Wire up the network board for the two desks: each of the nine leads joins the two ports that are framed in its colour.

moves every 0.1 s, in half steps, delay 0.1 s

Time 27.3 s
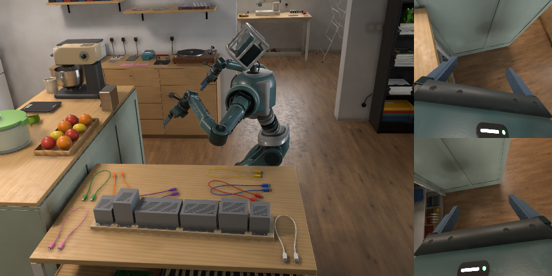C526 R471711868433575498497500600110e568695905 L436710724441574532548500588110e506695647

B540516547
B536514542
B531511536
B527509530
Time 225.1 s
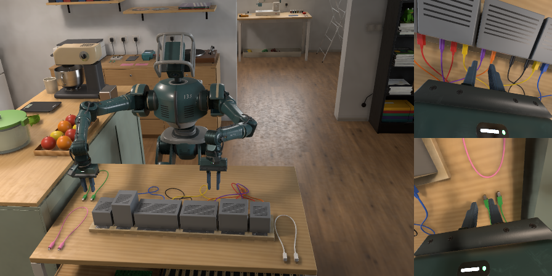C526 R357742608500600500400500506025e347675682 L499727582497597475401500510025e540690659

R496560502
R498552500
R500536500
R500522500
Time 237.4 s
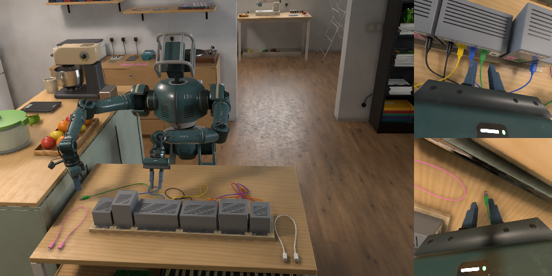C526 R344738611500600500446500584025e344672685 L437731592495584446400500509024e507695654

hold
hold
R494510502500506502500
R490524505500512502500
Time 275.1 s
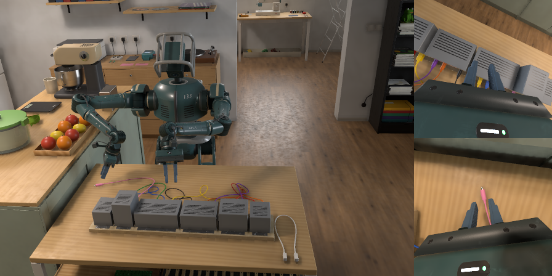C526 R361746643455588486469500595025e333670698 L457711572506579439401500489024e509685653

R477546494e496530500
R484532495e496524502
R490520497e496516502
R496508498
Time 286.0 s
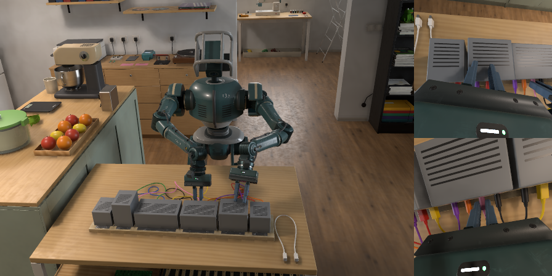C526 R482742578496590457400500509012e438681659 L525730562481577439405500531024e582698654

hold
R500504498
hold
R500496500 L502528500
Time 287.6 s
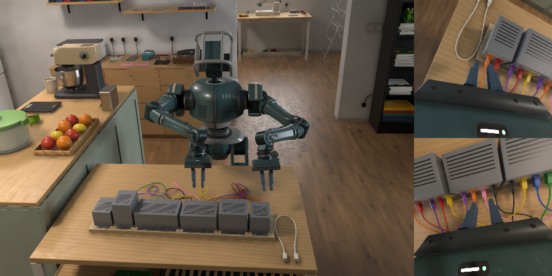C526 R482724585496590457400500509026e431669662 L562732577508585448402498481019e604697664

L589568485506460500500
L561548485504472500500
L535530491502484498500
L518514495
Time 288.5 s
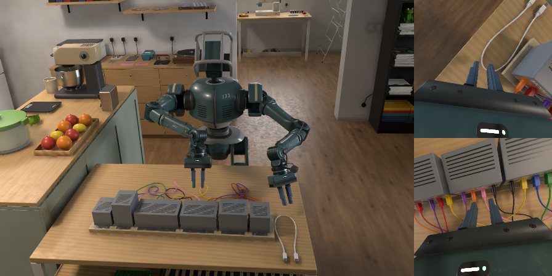C526 R482724585496590457400500509026e431669662 L577744575520587454409500460019e604701665

hold
hold
hold
R500498502
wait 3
L502508496
L505518490
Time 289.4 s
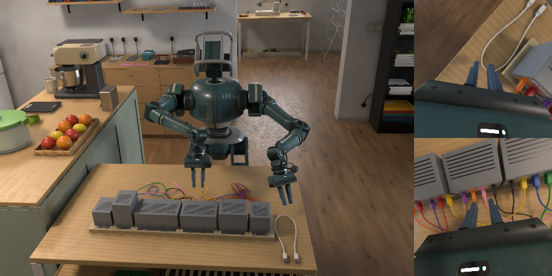C526 R482724585496590457400500509026e431669662 L577744575520587454409500460019e604701665

L509532483
L510540479
L510542479e485508493
L508538479e485506493
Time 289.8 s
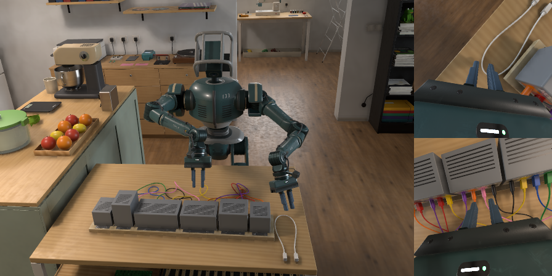C526 R482724585496590457400500509026e431669662 L579751571520587455409500460019e601703663

L507528483
L503520490
L504510496
hold
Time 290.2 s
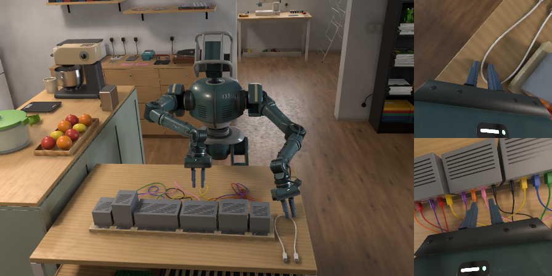C526 R482724585496590457400500509026e431669662 L580757568520587455408500460019e598704662

hold
L500502500500498500480
hold
hold
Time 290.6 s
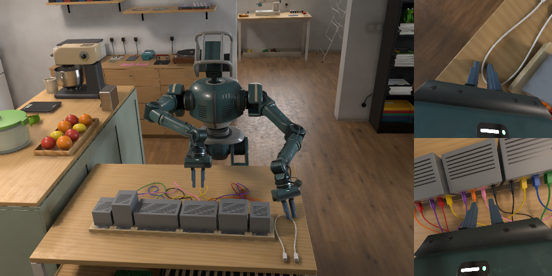C526 R482724585496590457400500509026e431669662 L581757568521587455409500459008e598704662

L498500498
hold
hold
hold
L500500500498502500513
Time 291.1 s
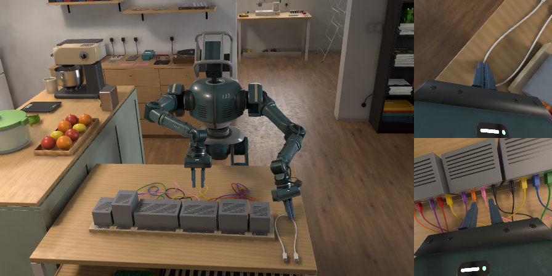C526 R482724585496590457400500509026e431669662 L580757568521587455409500459001e598704662

hold
L500502500500500500500
hold
hold
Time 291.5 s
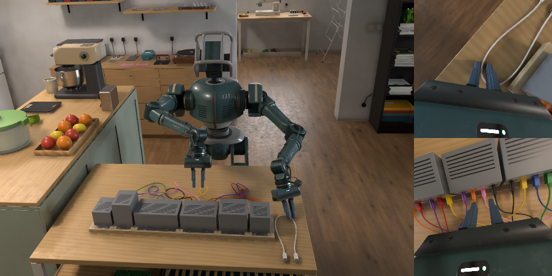C526 R482724585496590457400500509026e431669662 L580757568520586454409500460014e599705662

L500504500
L500506500500500500486
hold
hold
R500502498
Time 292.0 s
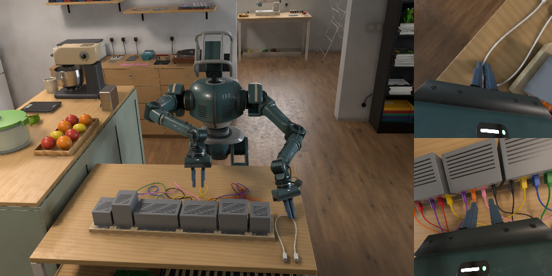C526 R482724586496590457400500509026e431669662 L581757568521586454409500459002e599705663

hold
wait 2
L497506510502502502500
L500504526506506503500
L507502556512510503500
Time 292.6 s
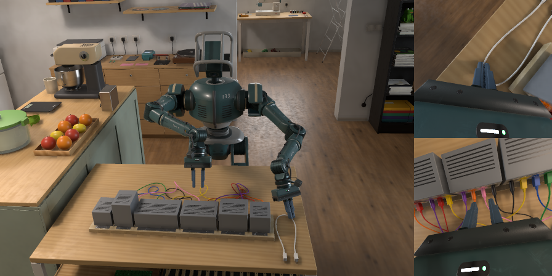C526 R482724585496590457400500509026e431669662 L580757569520587454408500460001e601705664

L513500581518516504500
L517498603525520506500
L518494615527522508500e571482558
L516492621527520508500e567476561
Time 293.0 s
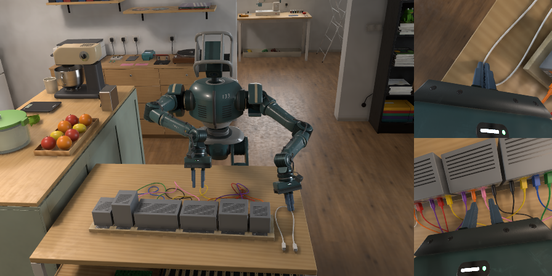C526 R482724585496590457400500509026e431669662 L583756587512593465404501471002e615703674

L516494623527516508500
L512496625527508508500
L506498626525498508500
L502498624525492506500
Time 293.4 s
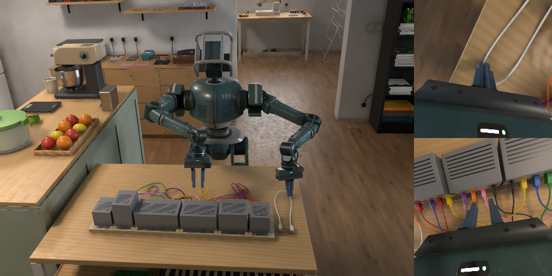C526 R482724585496590457400500509026e431669662 L586755613504598481402500480002e626699688

L498500625525488506500
L490500621525484506500
L479500614523482506500
L460500600519480506500
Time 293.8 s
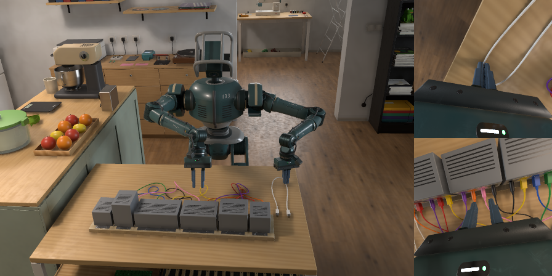C526 R482724585496590457400500509026e431669662 L585755639501600498404500471002e633695699

L439502587517476507500
L418502577514474505500e493510485
L405500566510474505500e483518467
L396500555508478505500
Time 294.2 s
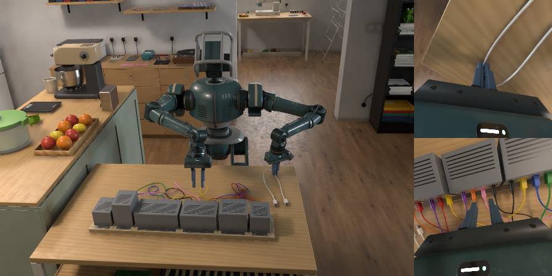C526 R482724585496590457400500509026e431669662 L570755657496600508411500454002e632696697

L393502545506480503500
L390502533504484502500
L388502523502488502500
L385502516502490502500
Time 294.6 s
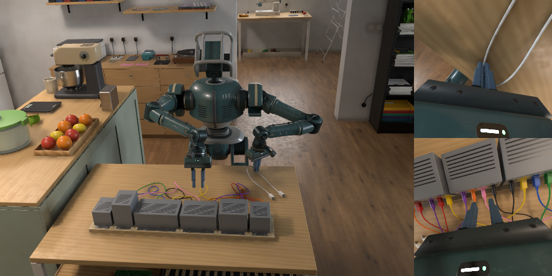C526 R482724585496590457400500509026e431669662 L547755665493599511418500443002e620707682

L385502514500490502500
L385502512500492502500e396536430
L385504512500492500500e390530437
L383504512500492500500
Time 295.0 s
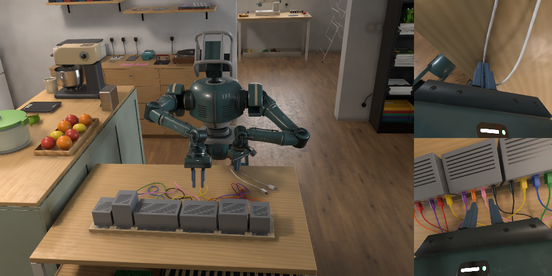C526 R482724585496590457400500509026e431669662 L522756668492599511422501438002e597716667

L383502514500492502500
L385502512498492502500
L383504512498492502500
L383504512500492502500
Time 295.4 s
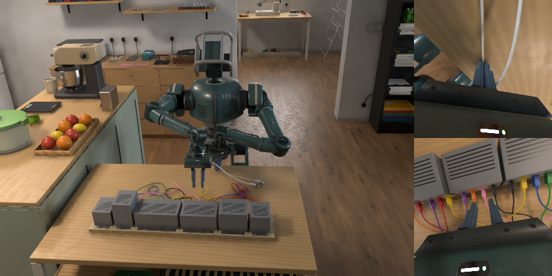C526 R482724585496590457400500509026e431669662 L497756671491599510426501433002e572720660

L385504514500492502500
L397504513500494502500e402496500
L410506509500496502500e418492505
L436506505500496502500
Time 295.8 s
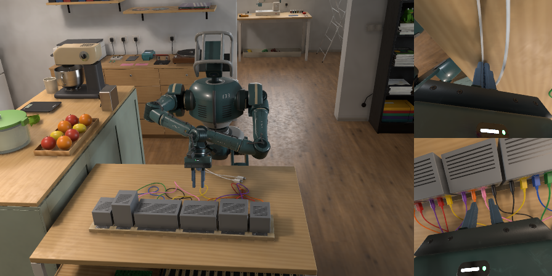C526 R482724585496590457400500509026e431669662 L475756674491599510429501429002e550719659

L460506503
L482506501
L494506500
L500506500500500502500
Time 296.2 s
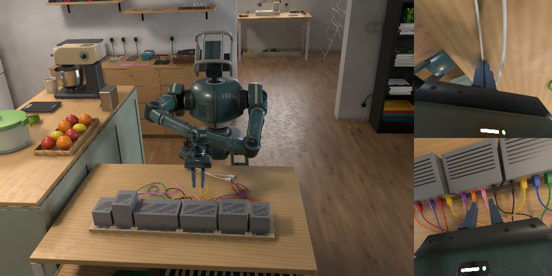C526 R482724585496590457400500509026e431669662 L467756674491599509430501428002e545719660

hold
hold
hold
L500500500500500500500
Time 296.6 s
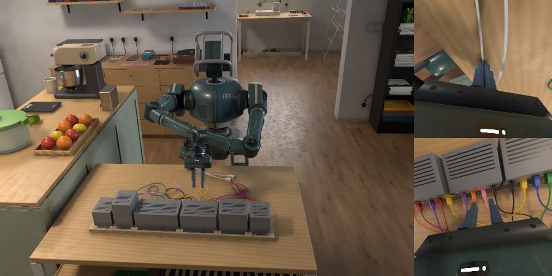C526 R482724585496590457400500509026e431669662 L467756674491599509430500428002e545719660

hold
hold
hold
hold
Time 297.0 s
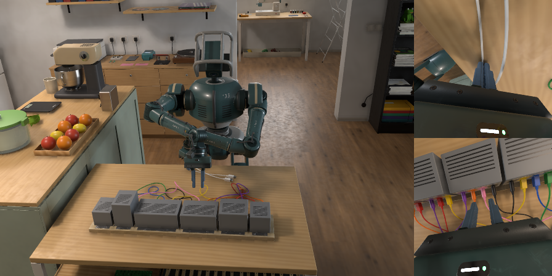C526 R482724585496590457400500509026e431669662 L467756675491599509430500428002e545719660

L502502498500500500520
hold
hold
hold
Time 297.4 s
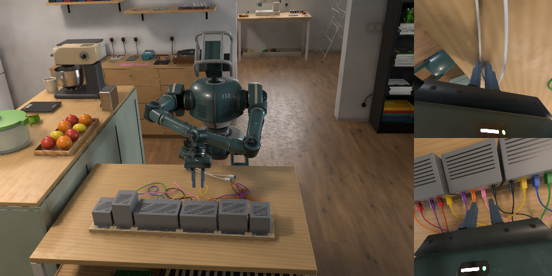C526 R482724585496590457400500509026e431669662 L467756674490599509431500428019e545719660

L500500500500500500503
L502492500
L506478498
L515454489
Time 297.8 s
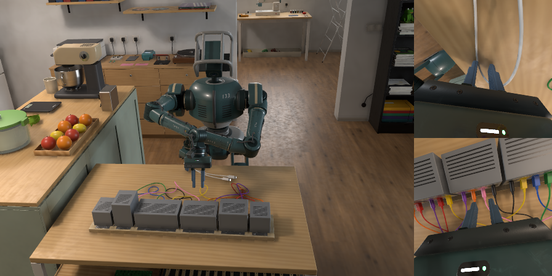C526 R482724585496590457400500509026e431669662 L467755674491599509431500428024e545718660

L526434480e520460476
L540426471e537436465
L547428466e549424464
L540444471e542438474
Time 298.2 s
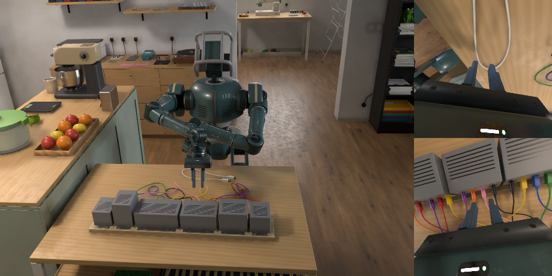C526 R482724585496590457400500509026e431669662 L474741669490599509431500428024e552706653

L526464480502500500500e529458486
L513484491e515478493
hold
hold
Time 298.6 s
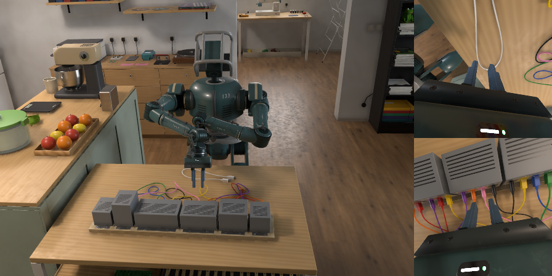C526 R482724585496590457400500509026e431669662 L479734666490599510431500428024e556700651

L500500500
L502500500
L512502495500496500500
L525504490498492498500
L549506482498486496500
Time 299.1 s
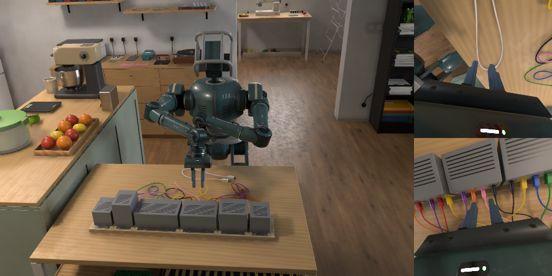C526 R482724585496590457400500509026e431669662 L481735665490599509432500427024e559700651

L570508474498478494500
L595510464495472492500e595482504
L611512459495468492500e609472511
L617512458495464492500e610478521
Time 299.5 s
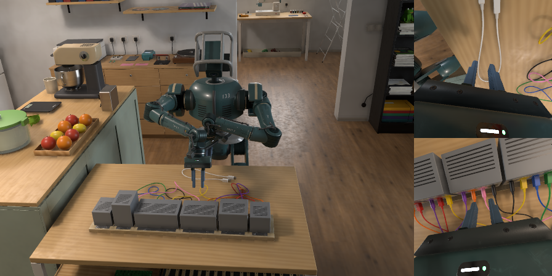C526 R482724585496590457400500509026e431669662 L497736659493600505445500416024e577698653

L615512458495464490500
L601508461495470492500
L584508471498476494500
L558506479498482494500
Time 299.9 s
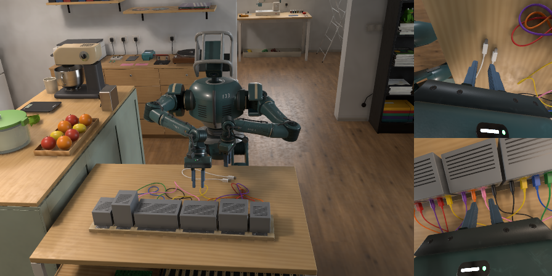C526 R482724585496590457400500509026e431669662 L520739650498600501467500406024e597697659

L535504487500490496500
L516502495500496498500
hold
hold
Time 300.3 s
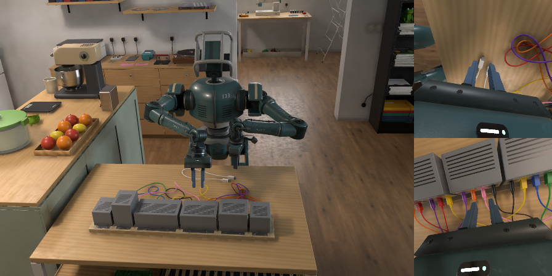C526 R482724585496590457400500509026e431669662 L527739648500600500473500404024e600696661

hold
L500512498
L500526498500502500500
L500546498
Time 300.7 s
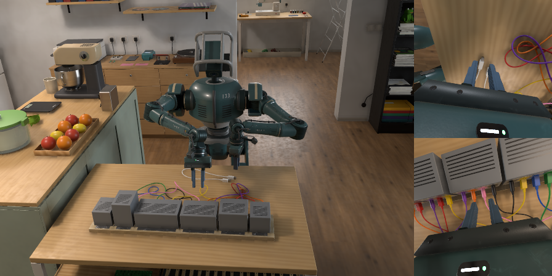C526 R482724585496590457400500509026e431669662 L527742648500600500473500404024e600698662

L500558498500504500500
L500560500
L498550500
L500536500
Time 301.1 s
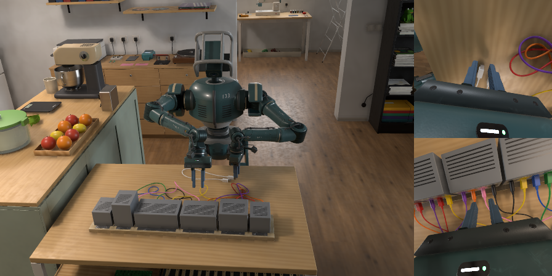C526 R482724585496590457400500509026e431669662 L527754648500600500471500404024e600703663

L500522500
L500510500
hold
hold
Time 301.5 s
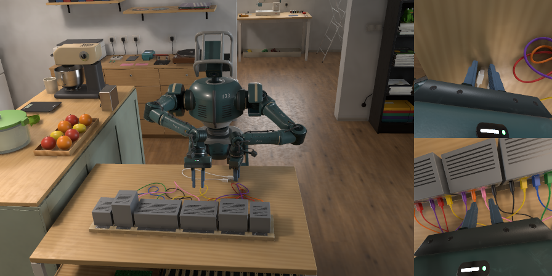C526 R482724585496590457400500509026e431669662 L527757648500600500471500404024e601705664

L500500500500500500475
hold
hold
hold
hold
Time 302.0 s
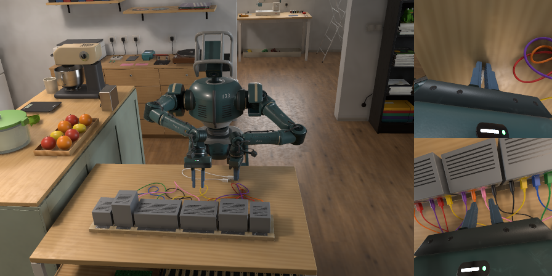C526 R482724585496590457400500509026e431669662 L527757648500600500471500404007e601705664

hold
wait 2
R499498506500498496500 L500492500
R495498516501496492503 L500484500
R486494529501492484500 L500470500e501480494
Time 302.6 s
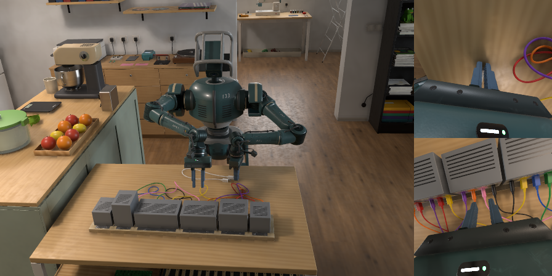C526 R482724586498590457400501508026e428669663 L527756648500600500471500404006e601704664

R481492542500488478500 L498458498
R475490556501484470500 L485448491497506506500
R473488566501480466500 L466444481491516513500
R470486569501480464500e395520561 L441450467486528521500
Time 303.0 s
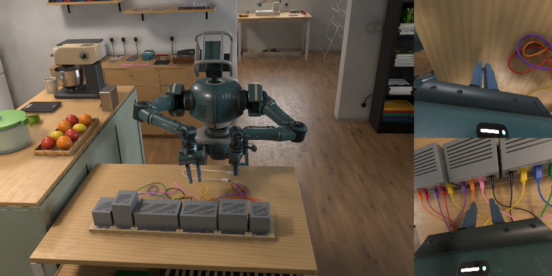C526 R478723596518589458402519498029e408671670 L525747646497600498468497405006e600699662

R470484571501480464500 L416456455478540528500
R468486571501480464500 L399462444471548535500
R468486571501480464500 L389464439465552539500
R468484571501480464500 L384462437459552540500e469510489
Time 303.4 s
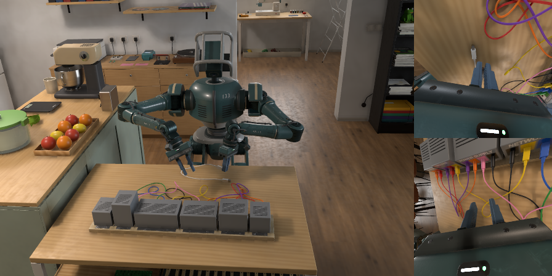C526 R471720611547580464412544484029e389678686 L507737636473595486445473421006e593700658

R470484571501480464500 L384462437455550538500e467510489
R477490564499482468500 L397466444456542532500
R486496551500484472500 L414472453462534527500
R497502534500488478500 L441478467472524520500
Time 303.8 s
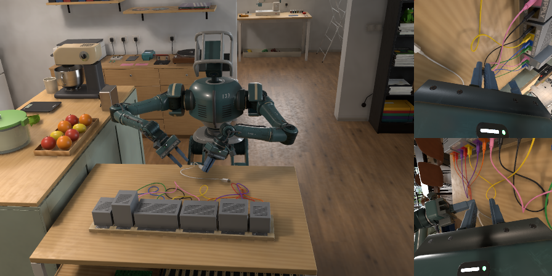C526 R466718626570566472428564473029e378685700 L484730624445579473434439456006e585702656

R506508520501494486500 L464488479481514512500
R511510509501496494500 L483496491
R510510501 L496500496498502502500
R508506497 L500500500
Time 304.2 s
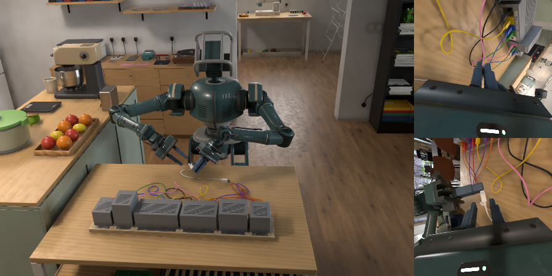C526 R467719630577559476436571470029e378687702 L477728620437571470436430470006e583703656

hold
hold
L500500500
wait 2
R508508499
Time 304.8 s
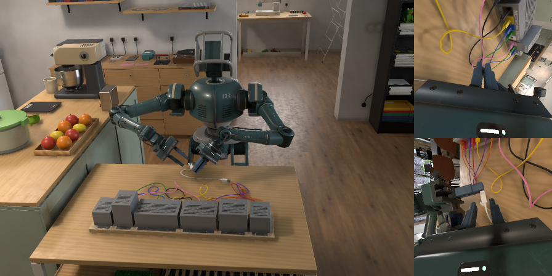C526 R468720629577560476436571470029e378687701 L477728620436571470436429470006e583703656

R518518499498500498500
R530528496
R536532493498498498500
R530524494
